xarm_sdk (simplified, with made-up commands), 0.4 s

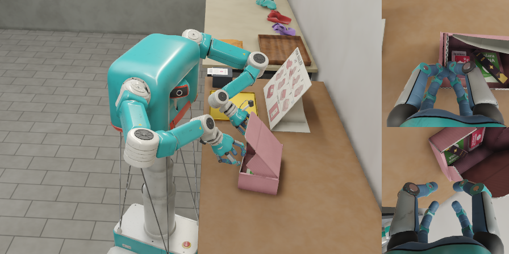R 419 -192 194, 52 38 -76, 68 36 64, 39, tips 0 -26 123, 26 0 123, 0 26 123, -26 0 123. L 421 90 132, 78 8 -62, 54 -60 60, 4, tips 0 10 123, 0 0 114, 0 -7 124, -10 0 122. Base. Camera 707 -1413 1174, -30 77 -56, 93 37 2
right.set_servo_cartesian([419.3, -191.6, 193.8, 139.9, -3.8, 121.3])
right.set_gripper_position(262)
right.move_thumb(0.0, -26.2, 123.2)
right.move_index(26.2, 0.0, 123.0)
right.move_middle(0.0, 26.1, 123.0)
right.move_ring(-26.0, 0.0, 122.9)
left.set_servo_cartesian([420.6, 90.4, 131.8, 136.1, -30.7, 68.3])
left.set_gripper_position(24)
left.move_thumb(0.0, 10.3, 122.5)
left.move_index(0.3, 0.0, 113.6)
left.move_middle(0.0, -6.7, 123.9)
left.move_ring(-9.9, 0.0, 121.8)
base.move(0.0, 0.0, 0.0)

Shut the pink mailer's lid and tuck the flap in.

right.set_servo_cartesian([421.6, -190.5, 213.3, 143.5, -33.5, 119.1])
right.set_gripper_position(261)
right.move_thumb(0.0, -26.6, 123.0)
right.move_index(25.7, 0.0, 122.5)
right.move_middle(0.0, 25.7, 123.0)
right.move_ring(-25.8, 0.0, 122.8)
left.set_servo_cartesian([420.8, 90.6, 131.3, 136.2, -30.5, 68.3])
left.set_gripper_position(0)
left.move_thumb(0.0, 7.1, 120.9)
left.move_index(4.3, -1.5, 117.3)
left.move_middle(-2.0, 12.2, 111.4)
left.move_ring(-2.8, -4.0, 117.9)
